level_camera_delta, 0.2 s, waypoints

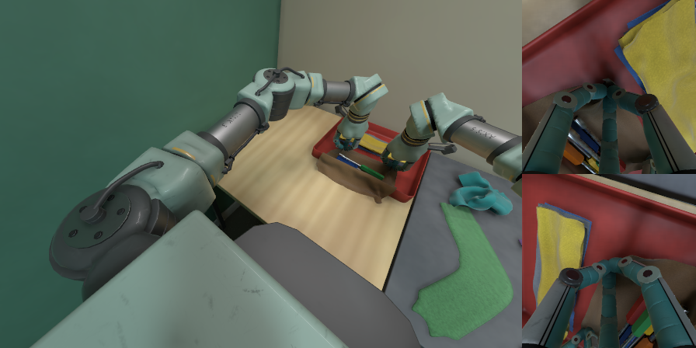R 458 443 408, 30 93 22, -74 37 -56, 0, tips 0 -5 147, 8 2 147, -8 5 148. L 327 458 518, 16 97 19, 62 -24 74, 0, tips 0 5 148, 9 -6 147, -7 -3 148. Base. Camera 482, 0 77 64, 100 0 0

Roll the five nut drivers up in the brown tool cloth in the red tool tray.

R500500500500500500508t500515490i481491488m520488487 L500493500500500500508t500484491i482511488m520510487 B500500500
